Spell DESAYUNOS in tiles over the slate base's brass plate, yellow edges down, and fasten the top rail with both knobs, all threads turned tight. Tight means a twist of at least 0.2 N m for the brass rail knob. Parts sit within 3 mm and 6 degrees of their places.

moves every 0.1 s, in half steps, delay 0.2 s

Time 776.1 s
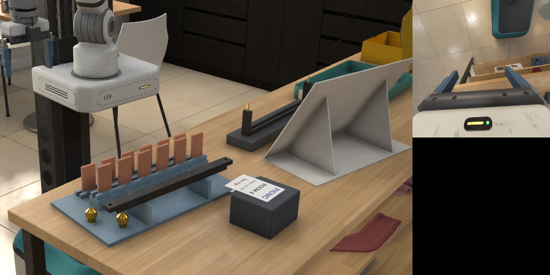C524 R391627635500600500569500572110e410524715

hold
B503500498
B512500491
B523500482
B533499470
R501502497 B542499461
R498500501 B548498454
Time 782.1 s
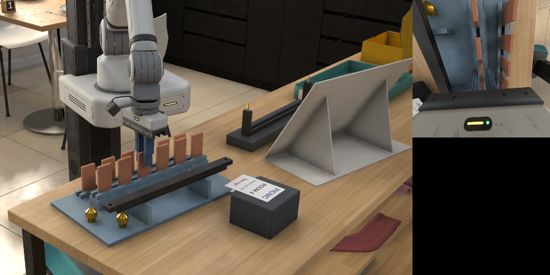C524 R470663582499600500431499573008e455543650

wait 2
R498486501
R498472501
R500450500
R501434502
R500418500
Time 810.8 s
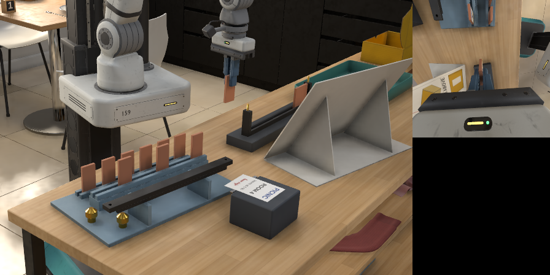C524 R526632645499600500427500569006e464524695

R574502589501496497500
R574500589502496499500
R574500589502496499500
R574500589502496499500
R574500589499496498500
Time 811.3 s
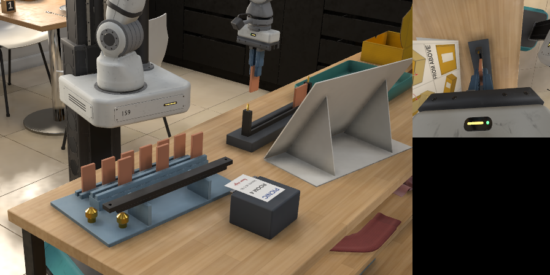C524 R545632668499600500425500566006e472526700

R575500589499496498500
R575502589502496499500
R573506587502496499500
R569516583502496499500
R561524573
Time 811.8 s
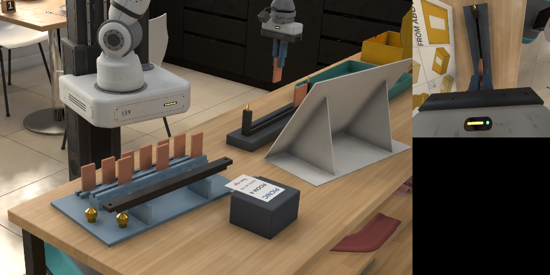C524 R563633691499600500423500563006e484530706

R541530549
R520528524
R507518508
hold
hold
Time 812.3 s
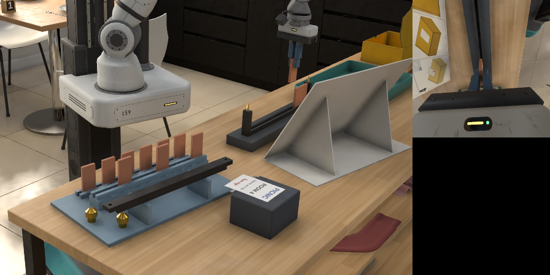C524 R574639705500600500422500562006e493535709

hold
hold
R498516501499498498500
R498532501
R498548501
R500556500
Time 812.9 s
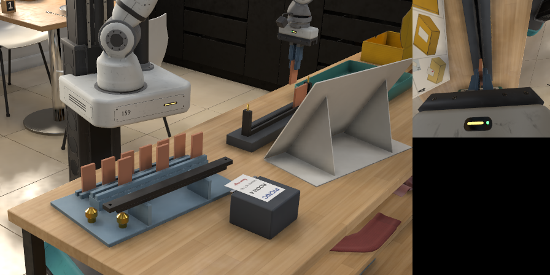C524 R574641705501600500421500562006e494535709

R498562501
R501562502
R501550502
R501540502
R500528500
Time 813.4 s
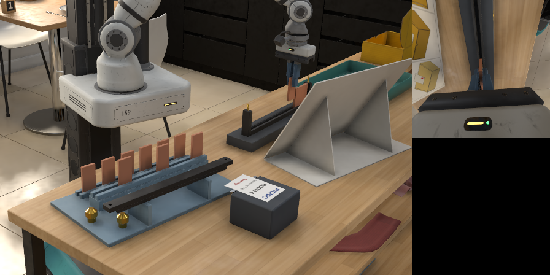C524 R574656705501600500421500562006e501540709

R501522502
R501516502
R501514504
R501512502
R501510502
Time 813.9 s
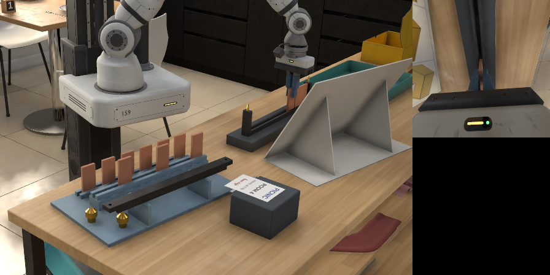C524 R574662705501600500421501562006e503542709

hold
hold
hold
R500504500500500500518
hold
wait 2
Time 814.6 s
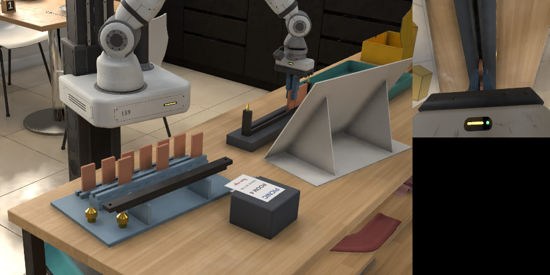C524 R575664706501600500421501562006e504543709

hold
hold
hold
hold
R500480500
R500458500
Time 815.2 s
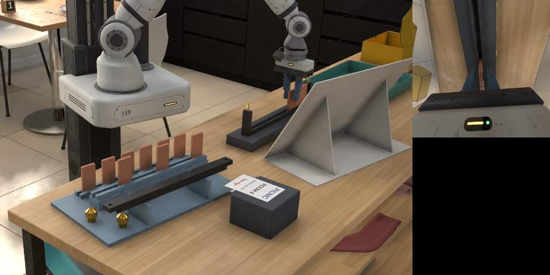C524 R575665706501600500421501562024e505543709

R497434499
R491424493500500500503
R473428474500502500500
R449444453
R431468435501502502500
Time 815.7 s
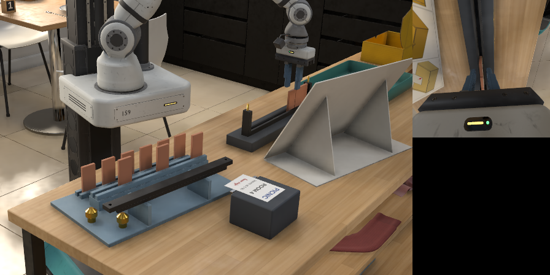C524 R574651705501600500421501562024e495536709

R422486427501504502500
R418496423
R418498423498504501500
R418500423
R418500423499504503500
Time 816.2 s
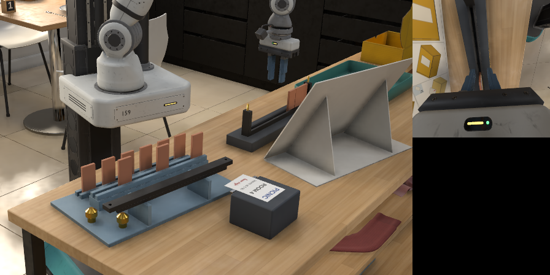C524 R558645689501600501423500564027e483530704

R417500421501504502500
R417500421
R420500422498504501500
R420500422498504501500
R418500423
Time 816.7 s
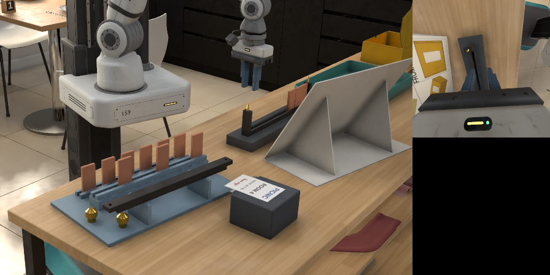C524 R534645667501600501425500566027e469525698

R417500421501502502500
R419500420499504503500
R420500422498504501500
R420500422498504501500
R419498420
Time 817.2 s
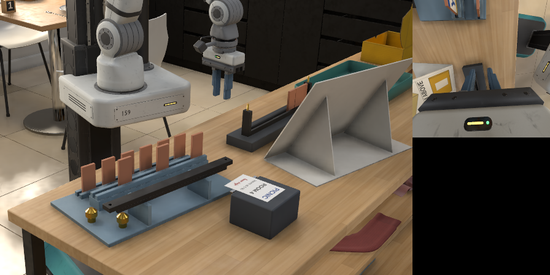C524 R514645646500600500427500568027e461524693

R419500420499504503500
R419500420
R419500420500504500500
R419500420500504500500
R419504420499504503500
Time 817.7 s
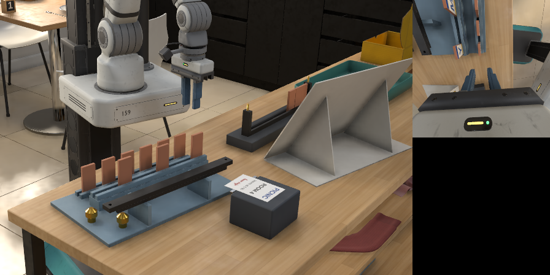C524 R493645626500600500429500571027e456525686

R422508421499504503500
R428522427
R438534436
R463538461
R485534484
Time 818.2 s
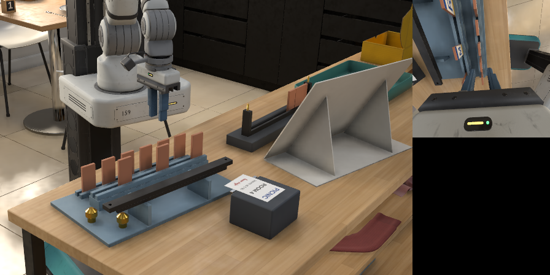C524 R473648607500600501431500573027e452529673

R499520498
hold
hold
R500500500
hold
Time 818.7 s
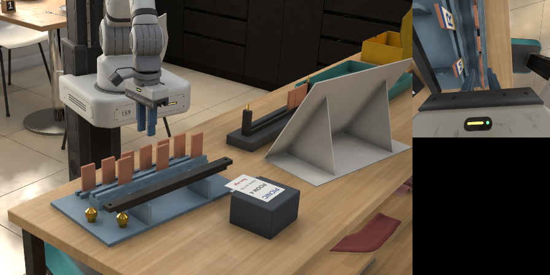C524 R470654604500600500431500573027e452530669

hold
R499520498
R499540498
R499556498
R499560498
R498554501
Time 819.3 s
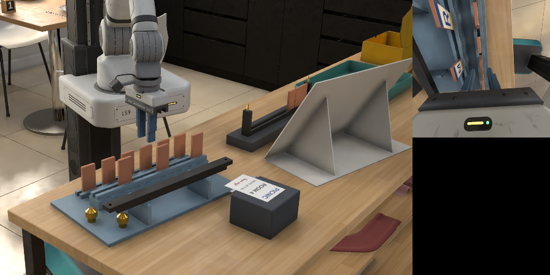C524 R470660603500600500431500573027e453533665

R498540501
R500520500
R500506500
hold
R500500500500500500473
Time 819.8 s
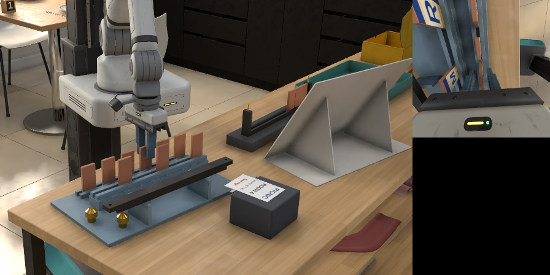C524 R469669603500600500431500573027e455537659

hold
hold
hold
hold
hold
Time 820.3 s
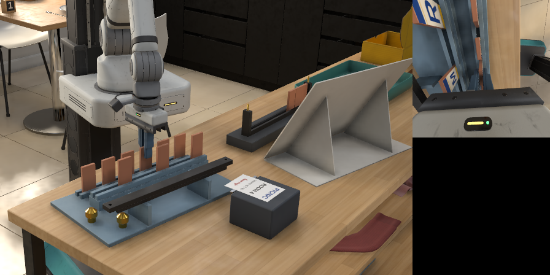C524 R469669603500600500431500573007e455537659

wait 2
R500488500
R500472500
R500452500
R500438500
R500422500
R498412501
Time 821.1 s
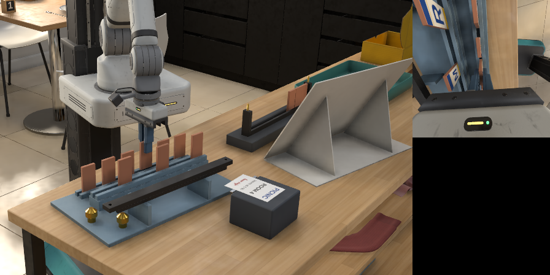C524 R470663603500600500431500573006e453533664

R498406501
R503408503
R520418518
R539434539500498500500
R559460558
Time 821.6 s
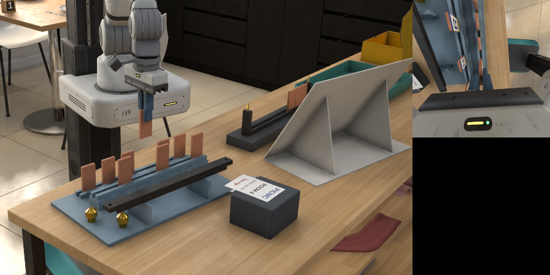C524 R470640604500600500431500573006e450526679

R575482571500496500500
R584494577
R584498579502496499500
R583500579502496499500
R583502579
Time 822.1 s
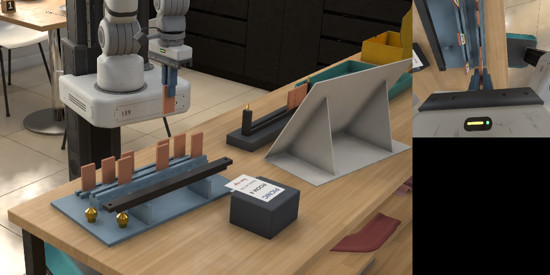C524 R487632620499600500430500571006e452523691

R584502579499496498500
R584500579
R584500579501496497500
R584500579502496499500
R584502579502496499500
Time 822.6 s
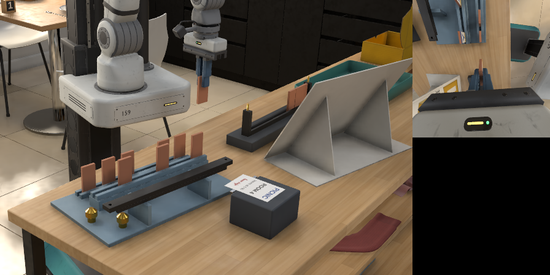C524 R509632641500600499427500569006e455522698

R584502579
R584500579501496497500
R586500578
R585500580500496500500
R587500580500496500500
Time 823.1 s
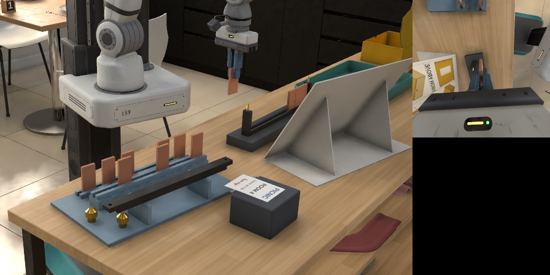C524 R530632661500600500425500566006e463523701

R586500578502496499500
R586502578
R586504578502496499500
R584506579
R580514574499496498500
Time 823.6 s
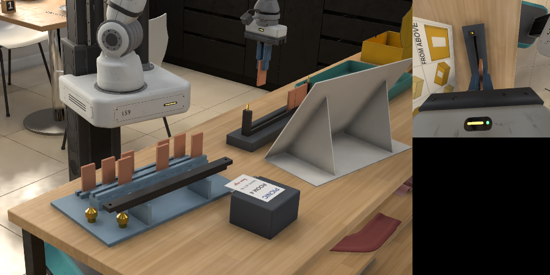C524 R552632682499600500423500564006e476527704

R570524565
R547532544502498499500
R523532521
R509520505
hold
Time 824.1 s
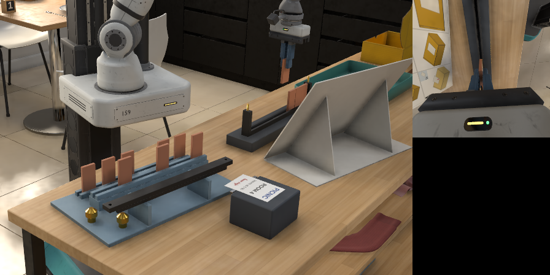C524 R568638697499600500422499562006e488532707

hold
hold
hold
R500514500499500498500
R500530500
R500548500
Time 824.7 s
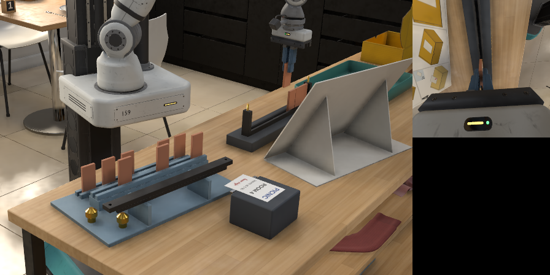C524 R569640697500600500422500562006e489533707

R501558502
R499562503
R501560502
R500550500
R500540500
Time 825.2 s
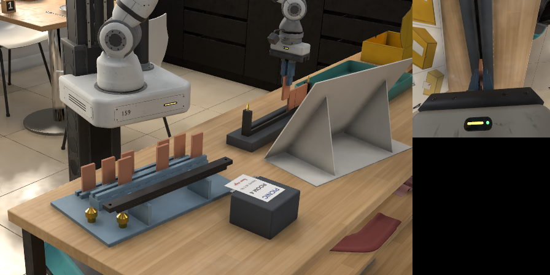C524 R569653698500600500422500562006e496537706

R500526500
R501520502
R503516503
R501514504
R501512502
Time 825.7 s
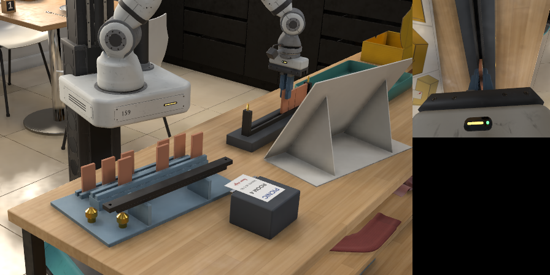C524 R569662698500600500422500562006e500540706

R500510500
R500506500
hold
hold
R500504500498500501518
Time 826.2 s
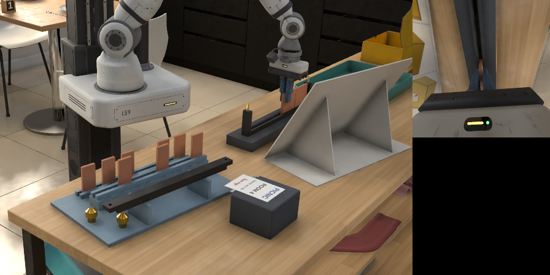C524 R569664698501600500422500562006e501541706

hold
hold
hold
R500498500
hold
hold
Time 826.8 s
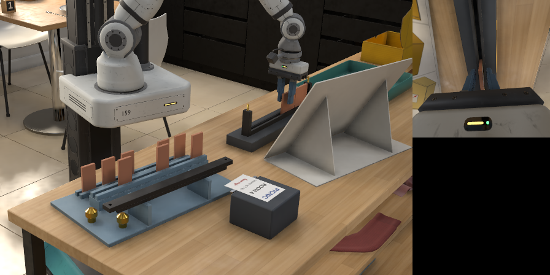C524 R569664698500600499422501562024e502541706

hold
R500478500
R500456500
R497430497
R487420490500500500503
R467428470
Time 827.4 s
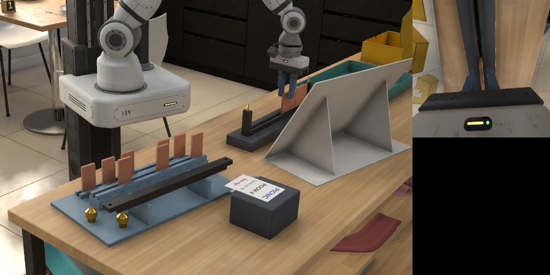C524 R569657698500600499422501562024e497538706

R444450449500502500500
R425474430500504500500
R418488423501504502500
R413496420
R413500420501502502500
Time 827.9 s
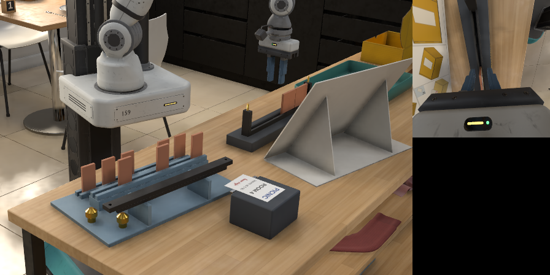C524 R555645685501600500423501564027e482529702

R413500420500504500500
R415500420
R415500420
R415502420499502503500
R415500420499504503500
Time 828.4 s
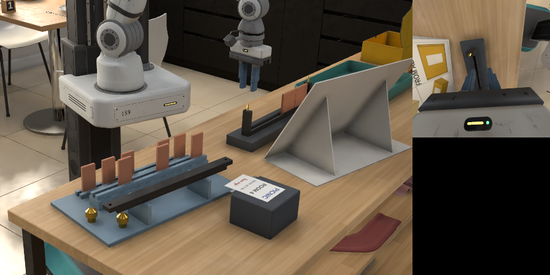C524 R533645664501600500424501565027e469525697

R414500418
R412500418500504500500
R414500418
R415500420498504501500
R415500420
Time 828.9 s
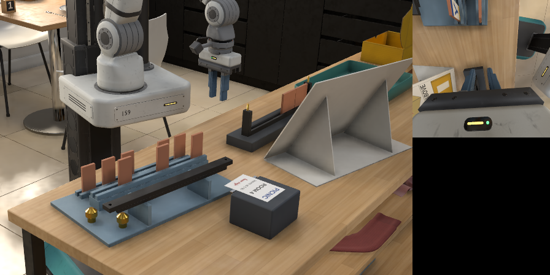C524 R511645643501600501426500567027e461524692

R415500420499502503500
R416500417501504502500
R416502417
R414500418
R414500418498502501500
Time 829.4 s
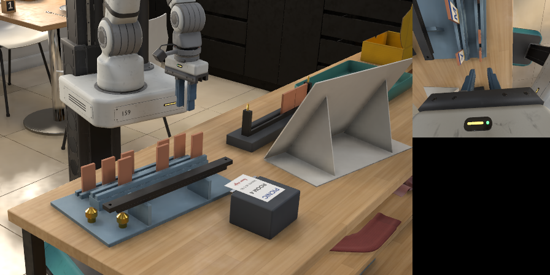C524 R489645622501600501428500570027e455525685

R413500416498504501500
R415500415499504503500
R416502417
R416504417499504503500
R414508418
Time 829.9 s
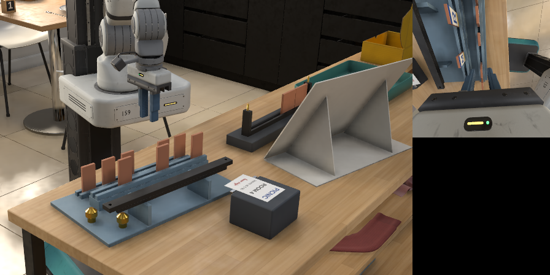C524 R467645601500600500430500571027e450528673

R421520424500504500500
R433532434
R460538458
R485536482
R499522498
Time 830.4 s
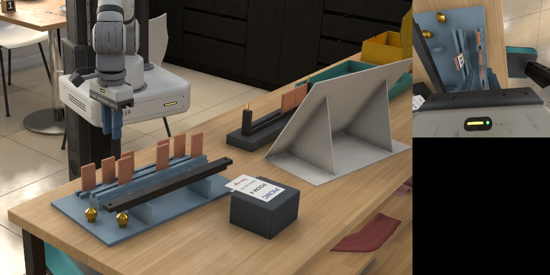C524 R449651584501600501432500573027e444536659

hold
R500502500
hold
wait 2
R500518500
R498540501
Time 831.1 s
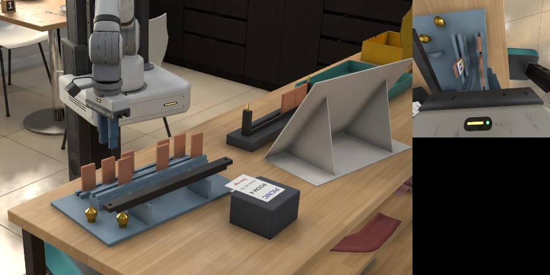C524 R449654584500600500431500573027e444537657

R497558499
R499560498
R500552500
R500540500
R500522500
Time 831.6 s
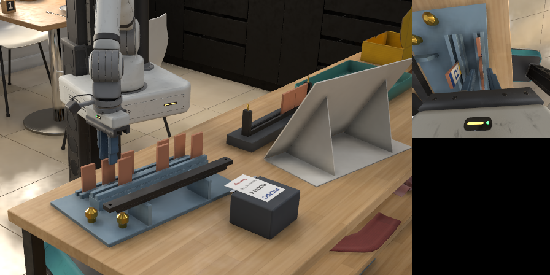C524 R449666584500600500431500573027e445542650

hold
hold
R500498500500500500473
hold
hold
hold
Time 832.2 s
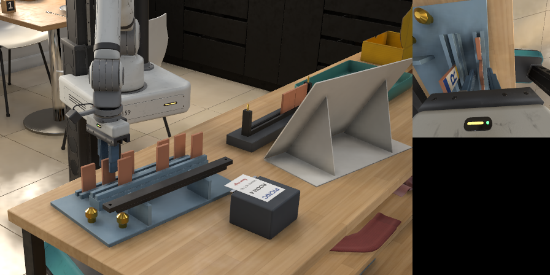C524 R449669584500600500431500573023e445543648

hold
hold
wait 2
R500488500
R500474500
R500454500
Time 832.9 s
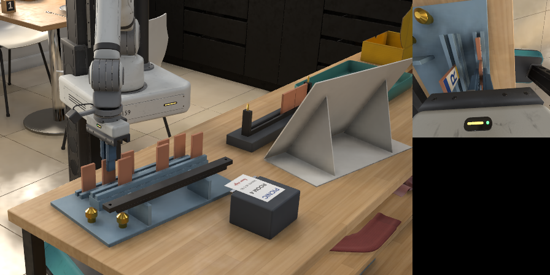C524 R449669584500600500431500573006e445543649

R500440500
R498422501
R499412503
R501406502
R503410503500500500500
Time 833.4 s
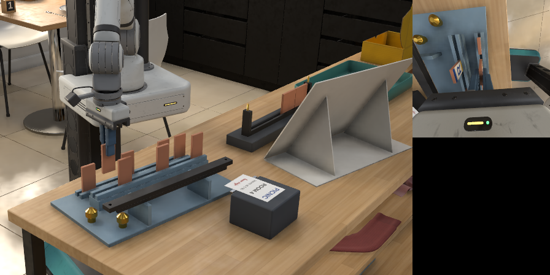C524 R449654584500600500431500573006e444536658

R517420515
R536434531
R561456551500498500500
R577478564500496500500
R584492572500494500500
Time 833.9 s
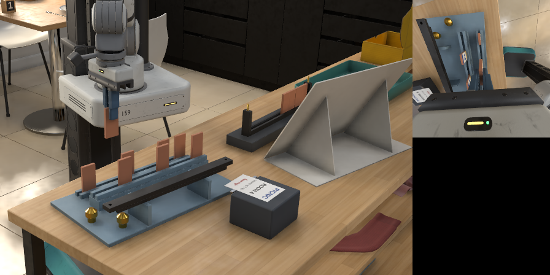C524 R454634588500600500431500573006e446529671

R585498574
R585500574502496499500
R587500573502496499500
R587500573
R587500573499496498500
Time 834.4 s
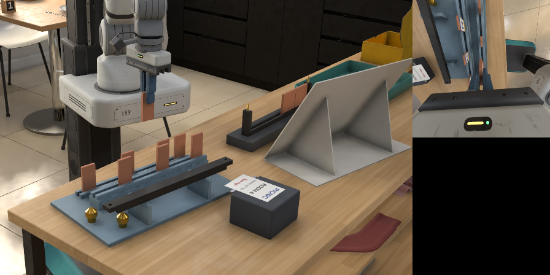C524 R475632607500600500428500570006e451525684

R587500573
R587500573502496499500
R587500573502496499500
R587500573502496499500
R587500573499496498500
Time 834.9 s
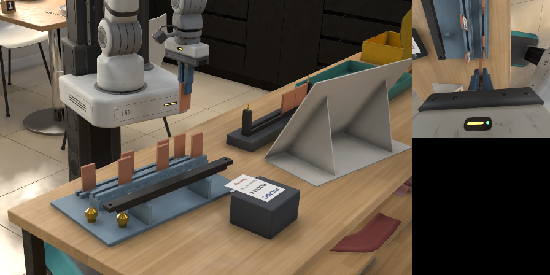C524 R498632626499600500426500567006e455523692

R587500573499496498500
R589500573502496499500
R589500573502496499500
R589502573502496499500
R586506572499496498500
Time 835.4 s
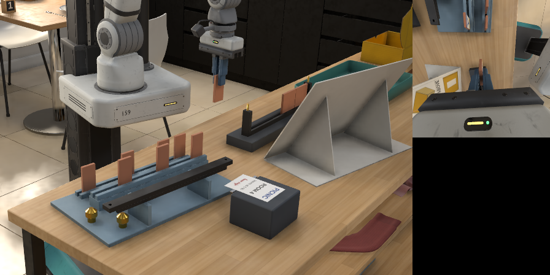C524 R520632645499600500424500565006e461523696

R582514567499496498500
R573524560502496499500
R550530540
R527528520
R509518507
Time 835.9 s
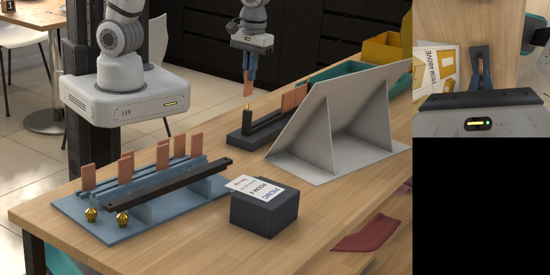C524 R540636662499600500422500562006e471526697

hold
hold
hold
hold
R502514499
R503532501497500499500
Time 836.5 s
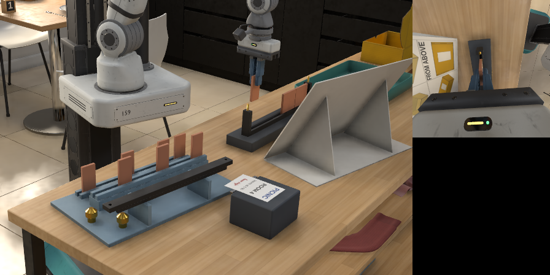C524 R542639663500600500422500562006e473527697

R503550501
R503556501
R500562500
R499562498
R499552498
